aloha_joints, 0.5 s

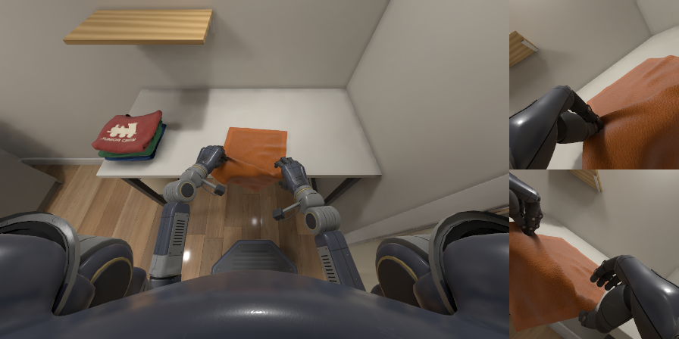R joints -4 -31 -7 123 13 -23 -12, 397 -94 31, 50 22 -84, 83 18 53, 50, tips 15 14 124, 21 79 125, 4 79 125, -13 80 121, -27 82 109. L joints -5 -14 4 112 34 -35 -30, 470 119 25, 48 -24 -84, -82 23 -53, 0, tips 11 -46 124, 21 -46 124, 3 -60 128, -13 -48 122, -27 -49 109. Torso joints 520. Base. Head 0 60. Camera 98 0 585, 50 0 -87, 0 -100 0
[-0.088, -0.241, 0.072, 1.961, 0.599, -0.616, -0.526, 0.00, 0.011, -0.046, 0.124, 0.021, -0.046, 0.124, 0.003, -0.060, 0.128, -0.013, -0.048, 0.122, -0.027, -0.049, 0.109, -0.073, -0.542, -0.127, 2.141, 0.228, -0.408, -0.216, 0.52, 0.015, 0.014, 0.124, 0.021, 0.079, 0.125, 0.004, 0.079, 0.125, -0.013, 0.080, 0.121, -0.027, 0.082, 0.109, 0.520, 0.000, 0.000, 0.000, -0.001, 1.046]

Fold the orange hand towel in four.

[-0.088, -0.241, 0.072, 1.960, 0.600, -0.614, -0.527, 0.00, 0.019, -0.075, 0.111, 0.019, -0.032, 0.117, 0.005, -0.046, 0.121, -0.013, -0.048, 0.121, -0.027, -0.049, 0.109, -0.065, -0.547, -0.140, 2.146, 0.217, -0.408, -0.211, 0.53, 0.015, 0.014, 0.124, 0.021, 0.079, 0.125, 0.004, 0.080, 0.125, -0.013, 0.080, 0.121, -0.027, 0.082, 0.109, 0.520, 0.000, 0.000, 0.000, -0.003, 1.044]
